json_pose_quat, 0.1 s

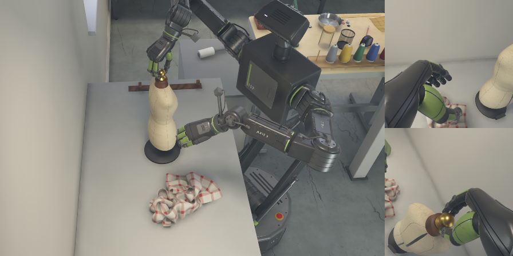R 443 -197 460, 0 1 -100, 99 11 0, 22, tips 15 27 124, 25 65 125, 6 64 125, -10 42 57, -22 42 51. L 466 32 355, -11 -51 -85, -97 23 -1, 59, tips 15 -9 124, 21 -84 126, 4 -84 126, -13 -84 121, -28 -86 109. Base. Camera 1084 831 1509, -41 -52 -75, -82 58 4
{"right": {"position": [0.443, -0.197, 0.460], "rotation": [0.002, -0.666, -0.746, -0.004], "gripper": 0.022, "thumb": [0.015, 0.027, 0.124], "index": [0.025, 0.065, 0.125], "middle": [0.006, 0.064, 0.125], "ring": [-0.010, 0.042, 0.057], "little": [-0.022, 0.042, 0.051]}, "left": {"position": [0.466, 0.032, 0.355], "rotation": [0.210, 0.595, -0.757, 0.172], "gripper": 0.059, "thumb": [0.015, -0.009, 0.124], "index": [0.021, -0.084, 0.126], "middle": [0.004, -0.084, 0.126], "ring": [-0.013, -0.084, 0.121], "little": [-0.028, -0.086, 0.109]}, "base": [0.000, 0.000, 0.000]}

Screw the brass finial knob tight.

{"right": {"position": [0.442, -0.198, 0.460], "rotation": [0.002, -0.776, -0.631, -0.001], "gripper": 0.007, "thumb": [0.019, 0.058, 0.112], "index": [0.021, 0.048, 0.119], "middle": [0.005, 0.049, 0.118], "ring": [-0.011, 0.043, 0.056], "little": [-0.021, 0.041, 0.051]}, "left": {"gripper": 0.060, "index": [0.021, -0.083, 0.126], "middle": [0.004, -0.084, 0.125], "ring": [-0.013, -0.083, 0.121]}}
